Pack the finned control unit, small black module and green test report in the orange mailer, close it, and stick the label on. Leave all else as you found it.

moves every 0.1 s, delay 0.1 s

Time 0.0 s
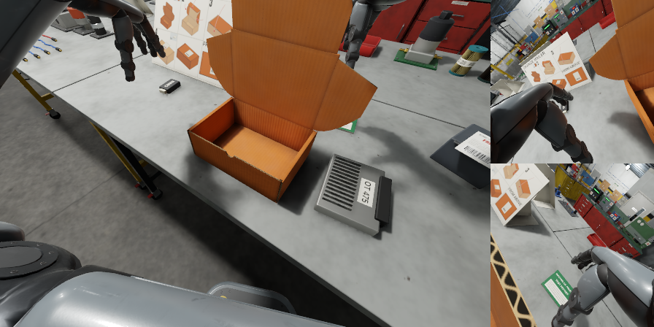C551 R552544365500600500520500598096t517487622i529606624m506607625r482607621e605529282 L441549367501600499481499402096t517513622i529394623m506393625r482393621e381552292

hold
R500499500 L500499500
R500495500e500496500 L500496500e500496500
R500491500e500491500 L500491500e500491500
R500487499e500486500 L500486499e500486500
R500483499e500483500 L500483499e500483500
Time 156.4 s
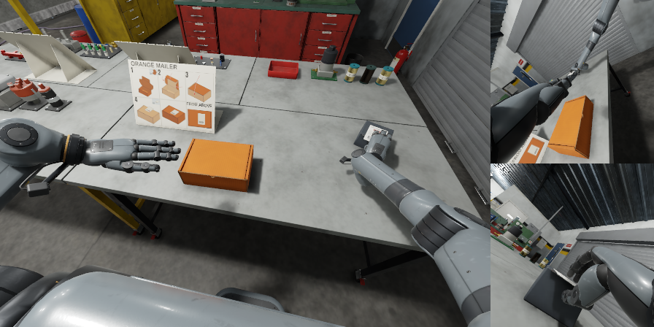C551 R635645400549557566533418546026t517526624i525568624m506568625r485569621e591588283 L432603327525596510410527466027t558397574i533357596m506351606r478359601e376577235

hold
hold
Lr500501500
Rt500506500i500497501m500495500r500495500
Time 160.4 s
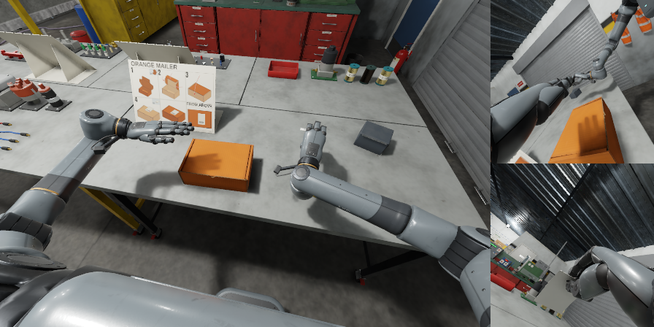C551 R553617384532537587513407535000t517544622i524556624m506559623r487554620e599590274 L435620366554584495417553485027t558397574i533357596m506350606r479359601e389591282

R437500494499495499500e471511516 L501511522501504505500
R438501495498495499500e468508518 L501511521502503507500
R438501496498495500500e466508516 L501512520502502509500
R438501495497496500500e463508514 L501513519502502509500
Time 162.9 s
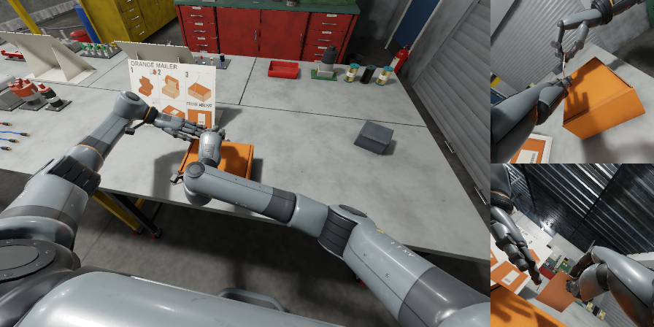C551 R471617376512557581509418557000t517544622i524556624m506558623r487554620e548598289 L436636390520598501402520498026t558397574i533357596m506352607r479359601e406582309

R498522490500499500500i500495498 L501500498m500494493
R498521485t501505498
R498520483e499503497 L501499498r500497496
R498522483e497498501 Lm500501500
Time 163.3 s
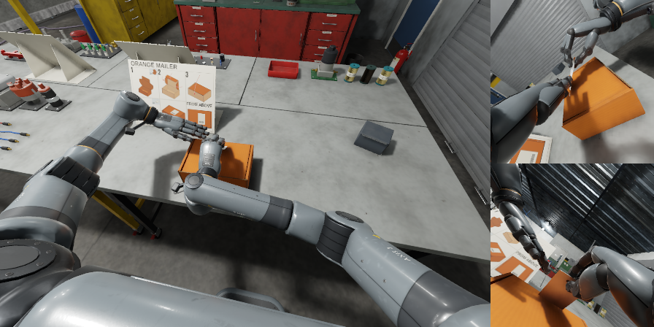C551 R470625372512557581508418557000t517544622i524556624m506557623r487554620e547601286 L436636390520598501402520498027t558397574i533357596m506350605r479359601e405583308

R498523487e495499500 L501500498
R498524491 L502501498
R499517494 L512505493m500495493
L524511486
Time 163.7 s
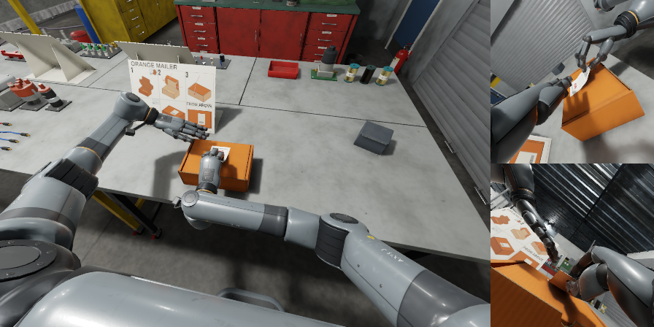C551 R469635366512557581508418556000t517544622i524556624m506557623r487554620e545602285 L436637389520598501402520498026t558397574i533357596m506353609r479359601e404583307

L527518483
L521523484
L513525489
L507526494m500501500
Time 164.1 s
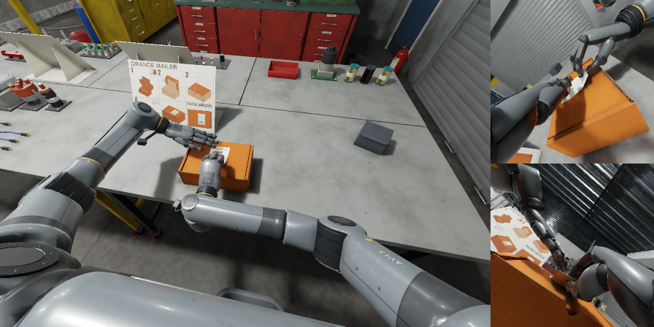C551 R469637365512557581508418557000t517544622i524556624m506557623r487554620e544602285 L446644383520598501402520498027t558397574i533357596m506350606r479359601e402589302

L503523498m500497496
L501520499m500497496
L501517499m500503502r500497496
L501513499m500501500
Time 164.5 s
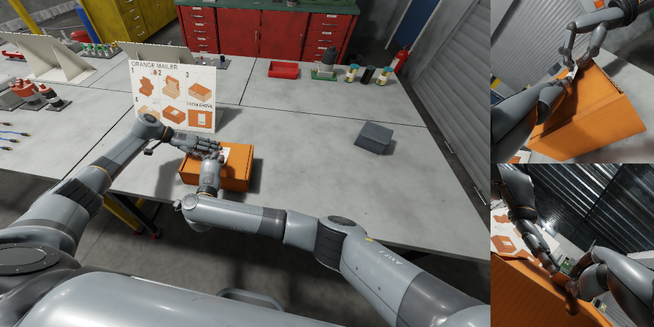C551 R469637366512557581508418557000t517543622i524556624m506557623r487554620e545602285 L448651382524597502403524498030t558397574i533356595m506346600r478357598e405592302

Li500502502r500499498
L501510499i500502503m500504503r500500498
R501500501i500496499m500498499 Lm500504503r500500499
R501499501t500502500i500498500m500499500 L501508499i500503504m500504503r500503502
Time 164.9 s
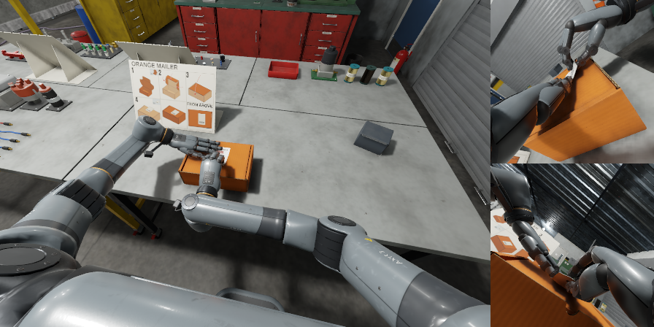C551 R469637366512557581508418557000t517543622i524556624m506557622r487554620e545602285 L448652382526597502403526498031t558397574i534355594m506345599r478355597e406593302

R501498501t500499500i500501500m500501500 L501507499i500504504m500505503r500500498
R500498501t500499500r500501500 L500507499m500505503r500500498
Rt500498500i500502500m500502500r500503500 L500507499m500503501r500502500
Rt500498500i500503500m500503500r500504500 Li499504505m500501499r500501499
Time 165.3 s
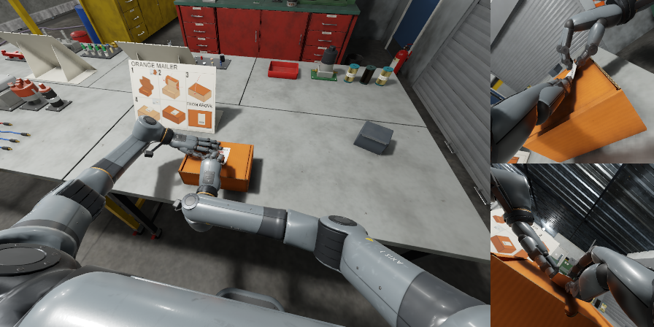C551 R469636366512557581508418557000t517541623i524557624m506557622r487554620e545602285 L448652382525597502403525498030t558397574i534356594m506345598r478355595e406593301

Rt500495499i500505500m500505500r499506500 Lm500503502
Rt500490500i501505500m500506501r499509500 L500506499499500505500r500501500
Rt500488500i500504501m500504502 Li499506507m500504505r500502502
Rt500490501i500503501
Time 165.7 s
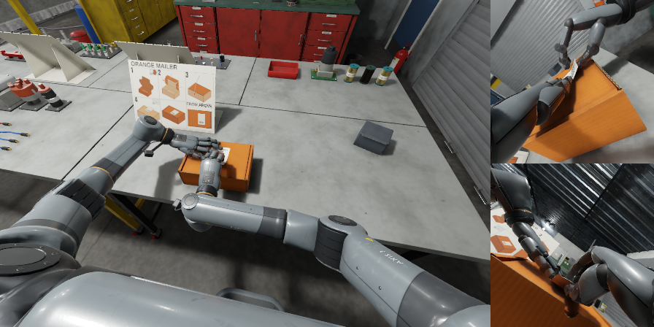C551 R469636366512557581508418557011t517535623i525562624m506563623r486561620e545602285 L448652382524597501403524497031t558397574i534355593m506345596r478355593e406592301

Rt500493500 Li499507508m500504506r500502503
Rr500501501 Lm500504506r500502503
R499500494t499496500 Li499507508m500505507r500502504
R498500486t499496501m500501500 Li499507508
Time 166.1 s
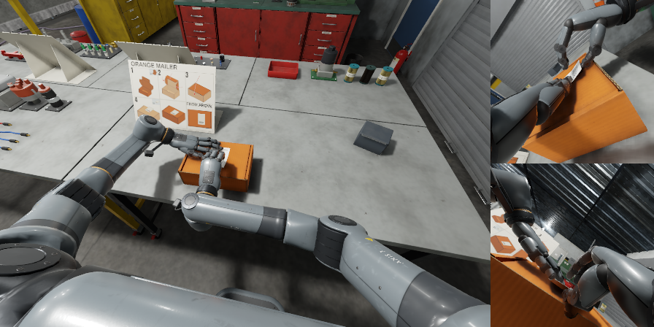C551 R469636366512557581508418556021t517527623i525564625m506564624r486565620e545602285 L448652382524597501403524497030t558397574i534356594m506345597r478355594e405592301

R496494478t499497501 Lm500505507r500502504
R497487474t499495501i500503500m500503500r500502500
R510483480t500494500i501509500m500508500r499508500e519500502 Li499507507r500503504
R525481487t500491500i501514500m500513500r499513500e532497505 L498507500m500506507
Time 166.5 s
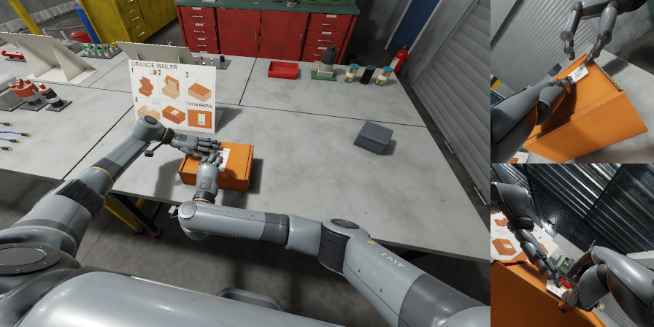C551 R468634359511557581508418556025t517524624i525565625m506565624r486566621e547604284 L448652382524597501403524498030t558397574i533357596m506345598r478355596e405593302

R537479491t500487500i502516500m500515500r499512500e542495504 L498503499m500506508
R543477491t500485500i502517500m500517500r499513500e546493501 L498497497m500506508
R545475489r499512500e547490498 L497497493m500507508
R544474488e546488496 L497501489m500507508r500500501
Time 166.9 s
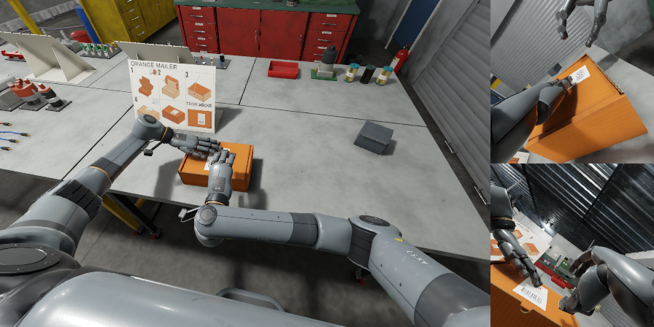C551 R481623352511557581508418557057t516510624i527584625m506583624r484581621e564602285 L448650381523597501403523497027t558397574i533360599m506347602r478357598e404592300

R541475488e541487494 L497506491m500507507r500498498
R537478490500501499500e537487493 L498511494i500502502m500507507
R524486495 L498512492i500501501m500504503
R509496499 L497512487i500501501r500499498
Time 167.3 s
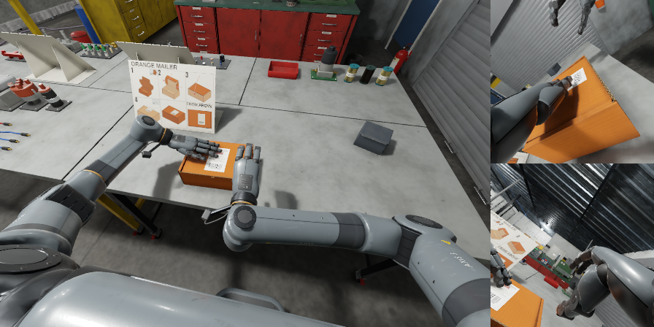C551 R499613346511557581508418557070t516504624i527590625m506590624r484589621e582596283 L448651379523597501403523497026t558397574i533361600m506348603r478358600e401593298

L495511481i500501501m500504504r500498498e491505485
L494510477i500501502r500499498
L495509476i500501502r500499498
L496508477i500502502
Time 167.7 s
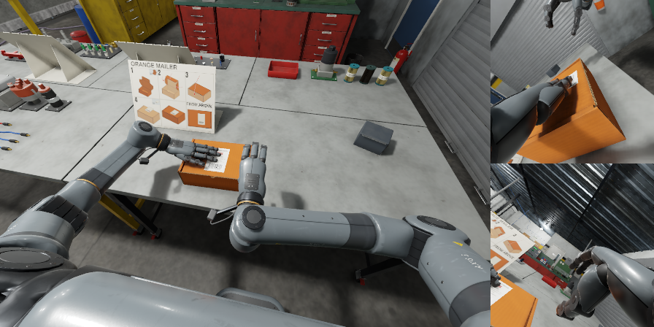C551 R501612346512557581508418557070t516504624i528590625m506590624r484589621e584596282 L447652373524597501403524496029t558397574i533358597m506346600r478355597e398595291

R501500501 L497508478i500501501m500507508r500500499
L496508480r500501500
L496508486i500502502m500508508r500500498
Lm500508509r500501499
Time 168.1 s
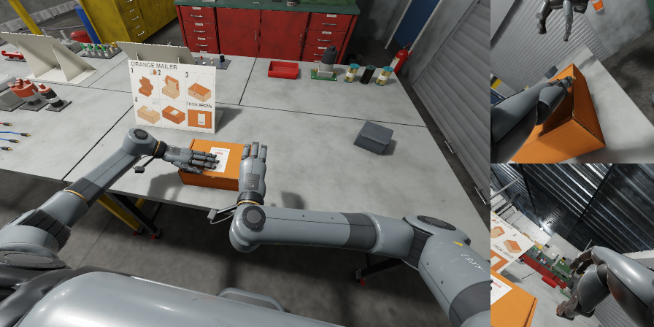C551 R501612346512557581508418557070t516504624i528590625m506590624r484589621e584596282 L446652364524597502403524496030t558397574i533357596m506345599r478355596e393595284

Lm500509509r500500498
Li500502503r500500498
Lm500509510r500499496
hold
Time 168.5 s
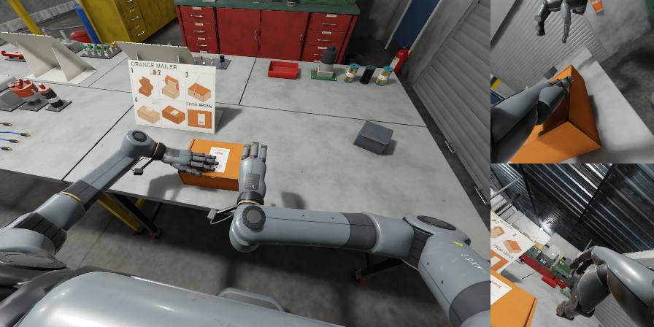C551 R501612346512557581508418557070t516504624i528590625m506590624r484589621e584596282 L445653363524597502403524496030t558397574i533357596m506346599r478355596e392595283

Lr500498494
R500500502 Li500502502m500511511r500500499
Lr500502503
Li500503502m500512512
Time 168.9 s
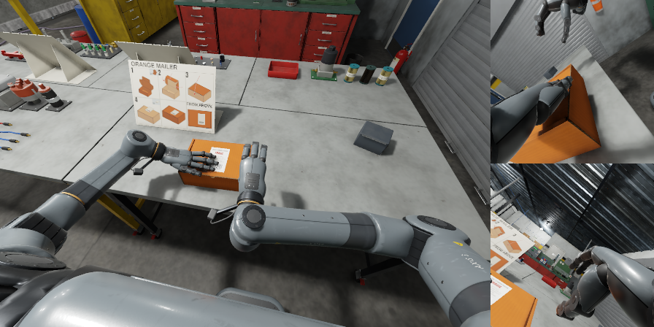C551 R501612346512557581508418557070t516504624i528590625m506590624r484589621e584595282 L445653363524597501403524496030t558397574i533357596m506345599r478354592e392595283

Li500502502r500503505
Li500503503m500512512
Rt500495500i500505500m500505500r500505500 L498501497m500512513r500503504
Rt500489500i501510500m500511500r499511500 L498489497r500501502
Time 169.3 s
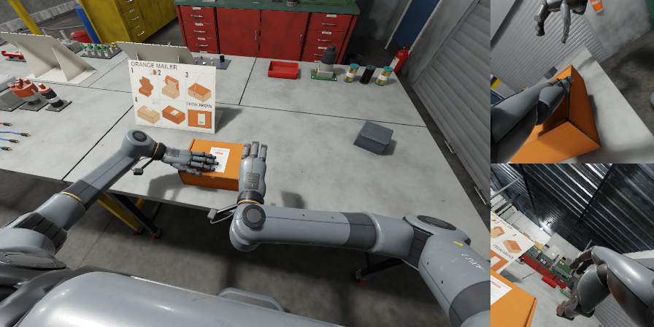C551 R501612346512557581508418557070t516503624i528590625m506590624r484590621e584595282 L445652363524597501403524496029t558397574i533357596m506346600r478356596e392595283

Rt501486498i501511500m500515500r499515500 L492476499m500511512r500501502
Rt501489498i501508499m500512500 L481468502i500499499m500509509r500499499
Ri501506498r499506499 L472466504i500498498m500499499r500499499
L466469504m500494494
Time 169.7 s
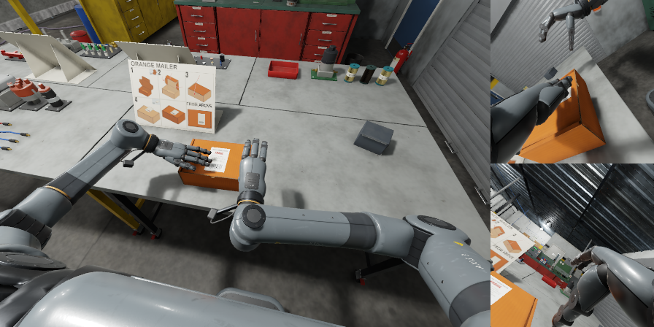C551 R501612346512557581508418557096t517488622i529603624m506606625r482605622e584595282 L440642363521598501402521497022t558397574i533359598m506358613r478357598e388590282

L463471505m500493492
Ri500501500r500501500 L462471505m500494494
L464473505m500495494
L467475505
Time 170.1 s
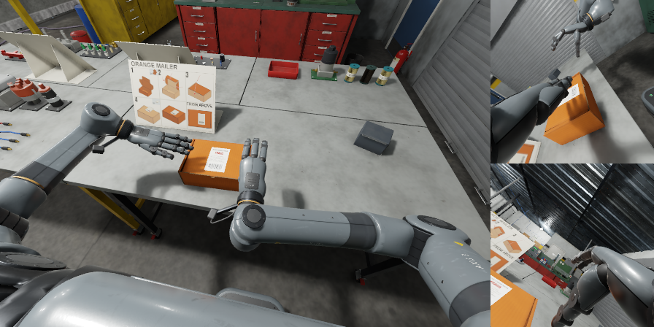C551 R502612346512557581508418557096t517487622i529607623m506607625r482607621e584595282 L424629365521598501402521497027t558397574i533358597m506349604r478356597e384582283

L474480504
L487489502
hold
hold
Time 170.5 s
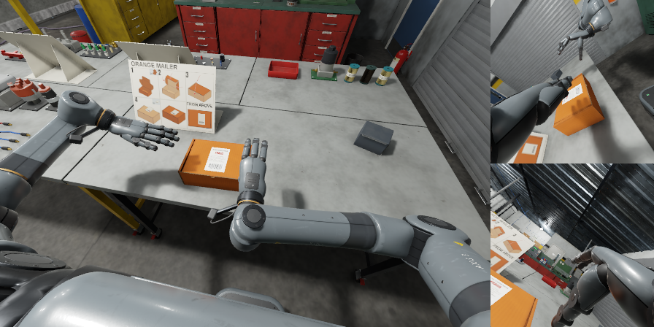C551 R502612346512557581508418557096t517487622i529606623m506607625r482607621e584595282 L415622366521598501402521497028t558397574i533358597m506347601r478356597e382577284

hold
hold
R500500499
hold
hold
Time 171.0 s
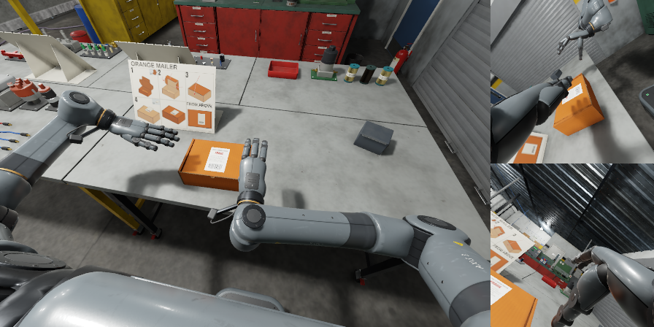C551 R502612346512557581508418557096t517487622i529606623m506607625r482607621e584595282 L415622366520598500402520497028t558397574i533358597m506347601r478356597e382577284

hold
hold
hold
hold
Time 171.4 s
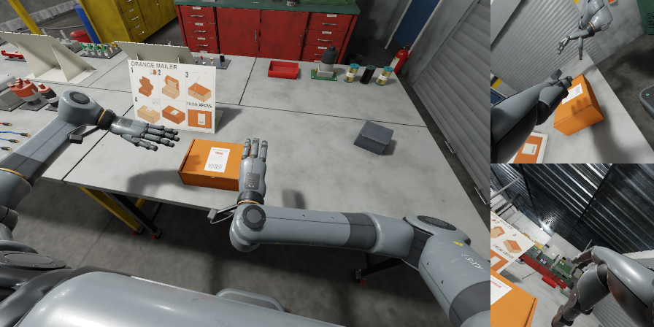C551 R502612346512557581508418557096t517487622i529606623m506607625r482607621e584595282 L415622366520598500402520497028t558397574i533358597m506347601r478356597e382577284

hold
hold
hold
hold
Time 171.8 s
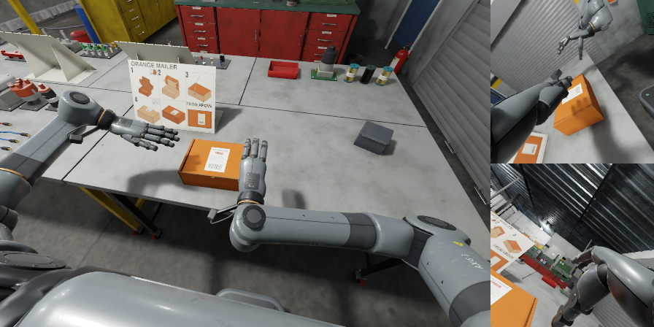C551 R502612346512557581508418557096t517487622i529606623m506607625r482607621e584595282 L415622366520598500402520497028t558397574i533358597m506347601r478356597e382577284

done
